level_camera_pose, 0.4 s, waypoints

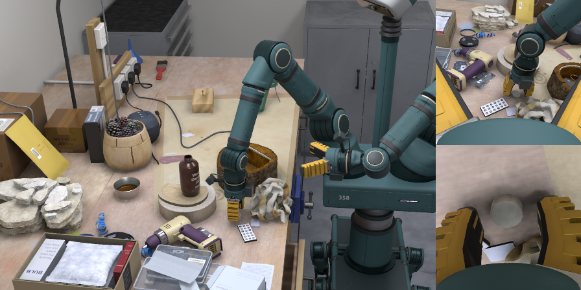R 7 1193 1653, 1 100 0, 24 0 97, 49. L 204 918 1509, -94 9 33, 33 0 94, 87. Camera 2120, -2 50 87, 100 4 0
R502798663501600500524500597049 L551730627406509533533500594087

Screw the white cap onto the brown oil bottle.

R502801663500600500524500597039 L551729627406509534534500594087
